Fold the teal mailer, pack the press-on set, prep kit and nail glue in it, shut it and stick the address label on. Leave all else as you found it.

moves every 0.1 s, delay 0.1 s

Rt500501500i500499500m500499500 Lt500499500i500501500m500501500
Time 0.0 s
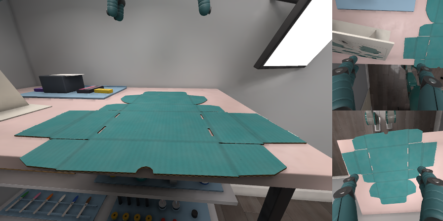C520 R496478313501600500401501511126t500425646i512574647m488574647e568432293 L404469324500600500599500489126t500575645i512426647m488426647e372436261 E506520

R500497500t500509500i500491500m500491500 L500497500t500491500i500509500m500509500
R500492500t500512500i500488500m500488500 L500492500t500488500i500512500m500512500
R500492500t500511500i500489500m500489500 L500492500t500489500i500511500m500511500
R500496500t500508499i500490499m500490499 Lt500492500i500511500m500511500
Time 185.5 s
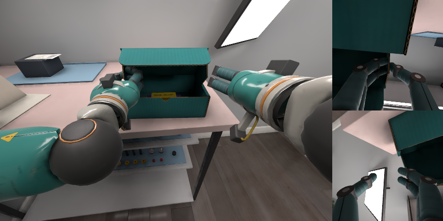C538 R538530317511533594407471521046t500468646i512531647m488530646e606502264 L473533330492503600401508491000t500508644i512494645m488493644e406526251 E500538

R499470502472511525500
R493468504471512525500 Lt500484492i500520489m500507498
R489468506470512526500
R481471508470512527500
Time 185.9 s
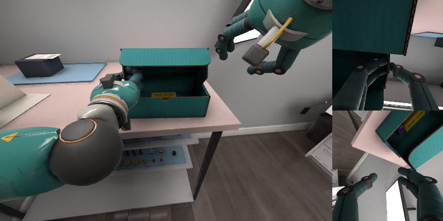C538 R538518317504572570428454552045t500468645i512531647m488531646e608493267 L473534330492503600401507491000t500508644i512495645m488493645e406526251 E500538

R472475510470511527500e481484520
R463479513472510525500e475485522
R457483516474510524500e466494521
R454489517475510523500
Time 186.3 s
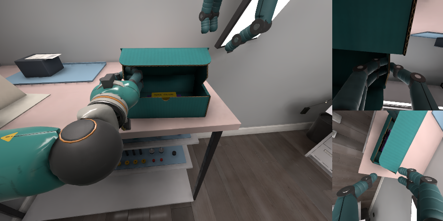C538 R524508321480592535456460580045t500468645i512531647m488531646e600487275 L473533330491503600401507491000t500508644i512495645m488493645e406526251 E500538

R454495516476509522500
R455503513479509520500
R457511511481508518500
R462516508485506514500
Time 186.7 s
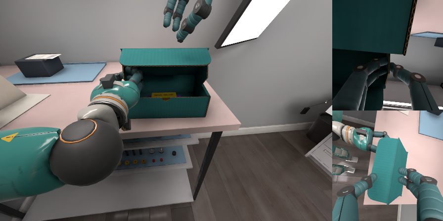C538 R503507326454589507477481595045t500468645i512531647m488531646e584490281 L473534330491503600401508491000t500508644i512495645m488493645e407526251 E500538

R471518506489505510500
R480520503494503507500
R488521501
R494517501
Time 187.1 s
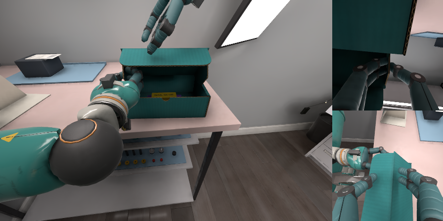C538 R491515328443582497484493599045t500468645i512531647m488531646e574496282 L473534330492503600401508491000t500508644i512495645m488493645e407526251 E500538

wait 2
Li500520488
hold
R500501500 Lt500492497i500511495m500503499
L500503500t500499500i500500501m500501500
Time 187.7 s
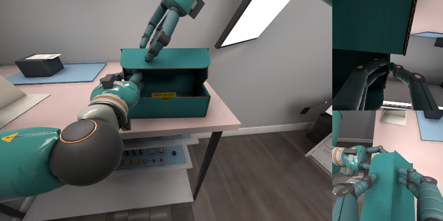C538 R490518328442582497485492599046t500468645i512531647m488531646e573498281 L473534330492503600401508491000t500508644i512495645m488493645e406526251 E500538

Rt500499500 Lt500501500i500498500m500498500
L500504500t500502500i500497500m500497500
L499504493t500503499i500496499m500496500
L498505481t500508500i500490500m500492501
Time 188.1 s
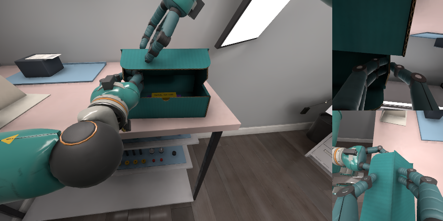C538 R490518328443582497485492599046t500468645i512531647m488531646e573499281 L473534329491504600401507491002t500511645i512493646m488491645e407526251 E500538

L491503474t500519500i500481501m500483501
Rt500501501 L480499476t500518501i500480501m500482501
R500500500 L468494482496501498500e466487486
L461489489488503495500m500492500e454472489
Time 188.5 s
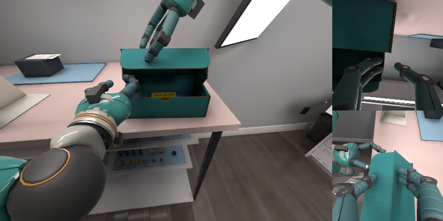C538 R490518328442582497485492599046t500467645i512531647m488531646e573499281 L469535320491504600401507491032t500527645i512477647m488477646e401528245 E500538

L463487501481505494500e455465491
L471487515477506493500t500501500e464463497
Rt500500499 L478490525476507492500i500499500e471457507
L484493534475508492500e478451518
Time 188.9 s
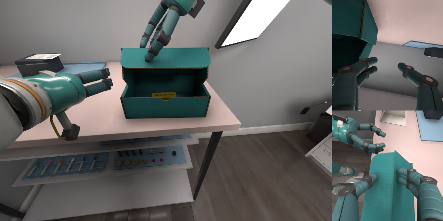C538 R490518328443582497485492598046t500468646i512531647m488531646e573498281 L454531320500528596401514496045t500532645i512470647m488469646e384514241 E500538

L488497542474508492500
L492501545474507491500
L497506546474507491500
L500511546473508492500e518478534
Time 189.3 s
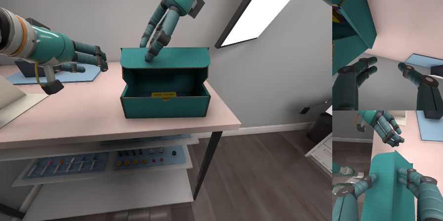C538 R490518328443582497485492599046t500468645i512531647m488532646e573498281 L450529336516560579403525500046t500532645i512469647m488469646e377494250 E500538

L502512542476507492500e526493533
L503511537479506492500e530498531
L503512534481506493500
L506512531483505495500
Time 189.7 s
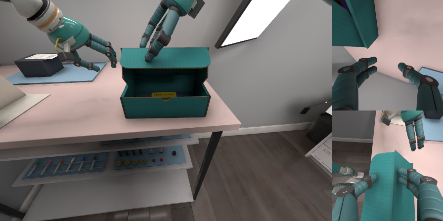C538 R490518328443582497485492599046t500468645i512531647m488532646e573498281 L451534354532580551407537500046t500532645i512469647m488469646e387489265 E500538

Rm500499501 L510514526485504496500
L514514522487504496500
L520515514491503497500
L526518507496501499500
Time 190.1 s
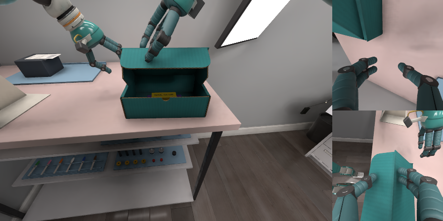C538 R490518328443582497485492599046t500468645i512531647m488532647e573498281 L456540366542586529410544498046t500532645i512469647m488469646e407488278 E500538

Rm500499500 L527518500499500500500
L523516494
Rm500498499 L514512488
L506508485
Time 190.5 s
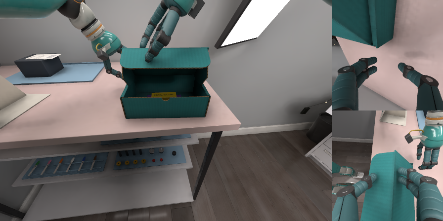C538 R490518328443582497485492598046t500468645i512531647m488531647e573498281 L467547366543586525411546497046t500532645i512469647m488469646e417491281 E500538

L501504489
hold
hold
Rt500500501
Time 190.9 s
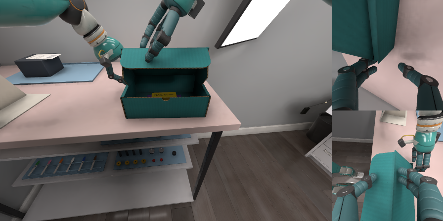C538 R490518328443582497485492598046t500468645i512531647m488531647e573498281 L469549362543586526411545497046t500532645i512469647m488469646e413493279 E500538

R501501500501500500500
R504505498507499500500
R506509496513498500500
R505512497516498500500
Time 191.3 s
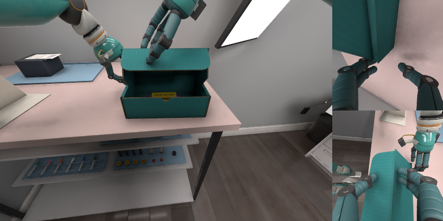C538 R491519328442582502484486598046t500468646i512531647m488531647e575500280 L469549362543586526411545497046t500532645i512469647m488469646e413493279 E500538

R503514499516498500500
R501515500514499500500
R500515502512500501500t500500499
R500516504508500501500
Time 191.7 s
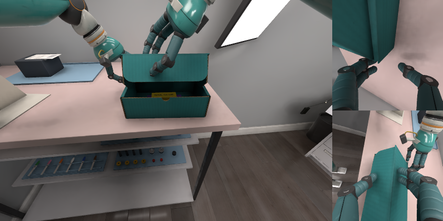C538 R492524328442579519482465592046t500468646i512531647m488531646e581506275 L469549362543586526411545497046t500532645i512469647m488469646e413493279 E500538

R500516505505500500500
R500516503505500500500
R500517501506500500500
R500516498507500500500t500501500
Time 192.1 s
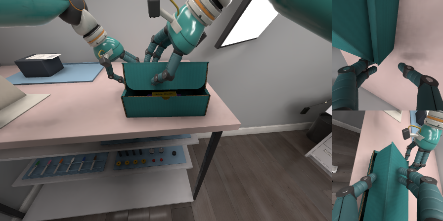C538 R492531329441577526482457588047t500466645i512531647m488531646e583510272 L469549362543586526411545497046t500532645i512469647m488469646e413493279 E500538

R500515496505500500500t500502500m500499500
R500513497498500500500
R501510499491500500500t500502500i500499500
R500506500492500500500t500505499i500496499m500495500
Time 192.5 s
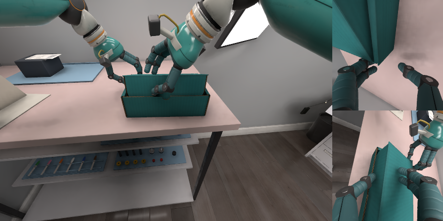C538 R492536327441576528482455587049t500465646i512531647m488532646e584514268 L469549362543586526411545497046t500532645i512469647m488469646e413493279 E500538

Rt500507499i500495499
Rt500506499
R500502501
R500502502498500499500
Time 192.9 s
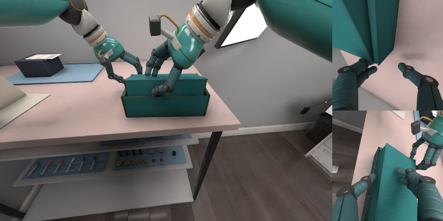C538 R492536327441577524482458589046t500467645i512527646m488533646e583514269 L469549362543586526411545497046t500532645i512469647m488469646e413493279 E500538

R500503503492500499500t500503499i500501500m500496499
R501504504486500499500t500501500i500505501m500498500
R501505505484500499500t500499500i500507501m500501500
R501505504483501499500
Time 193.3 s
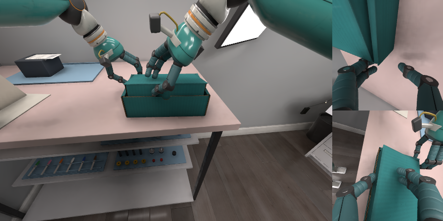C538 R492537327442580514482470594047t500466645i512529646m488532646e581512271 L469549362543586526411545497046t500532645i512469647m488469646e413493279 E500538

R501505503483501499500m500502501
R501506502483501499500
R501506502483500499500
R500505501485500499500
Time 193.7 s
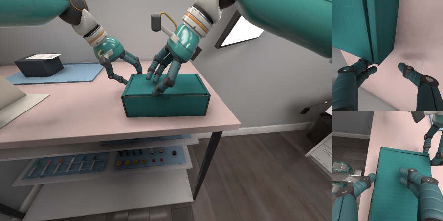C538 R492539327443582495482494598050t500465645i512533647m488533646e575508275 L469549362543587525411545497046t500532645i512469647m488469646e413493279 E500538

R500504501490500500500
R500504500495500500500m500500501 L500500500
R500505499
hold
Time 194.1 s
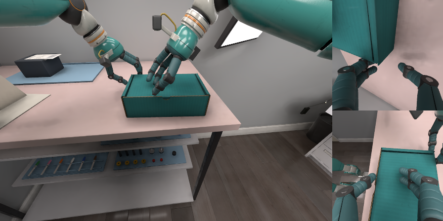C538 R492539328442580486481504598050t500466645i512533647m488534646e571505278 L469549362543586525411545497046t500532645i512469647m488469646e413493279 E500538

hold
R503497499t500505500i500495500m500492501 L497489502t500495500i500505500m500505500
R507489499498500499500m500490500 L493477504
R508482500t500505500i500495500m500494500 L492470505500500500500i500505500
R507479500t500505500i500495500m500495500 L493471503t500495500i500505500m500505500
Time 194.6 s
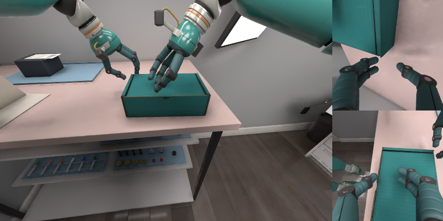C538 R494536327443581485481505598041t500470645i512529647m488527647e572505278 L467543363543587526411545497038t500528645i512473646m488473646e412491279 E500538

R507480500t500505500i500495500 L492474503t500498500i500501500m500501500
R507482501t500505499i500495499m500494499 L492476504t500491498i500506499m500507499e495484503
R505489501t500502500i500498500m500499500 L495485502t500497500i500502500m500502500e497488502
Lt500490497i500508498m500508498
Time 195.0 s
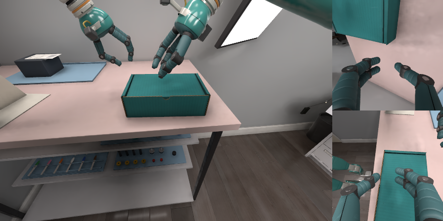C538 R497528328443581485482506598031t500475645i512524646m488523647e574501279 L464532364543587525411545497027t500522644i512477646m488477646e410484280 E500538

Lt500503501i500500501m500499500
Lm500499501
Li500497501
hold
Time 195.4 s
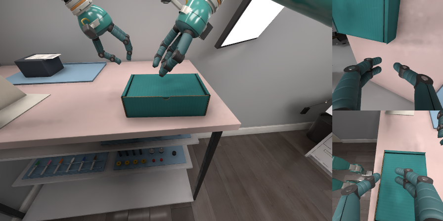C538 R497527328443581484481506598032t500475645i512524647m488524647e575501279 L464532364543587525411545497027t500522645i512479647m488478646e409484280 E500538

B504502496
B516506486
B531511472
B542514462
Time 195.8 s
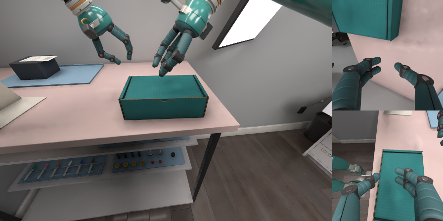C538 R497527328443581485481505598032t500475645i512524647m488524647e574501280 L463531364543586526411545497029t500524645i512478647m488478647e409484279 E500538

B546515459
B540513464
B527509476
B511504490
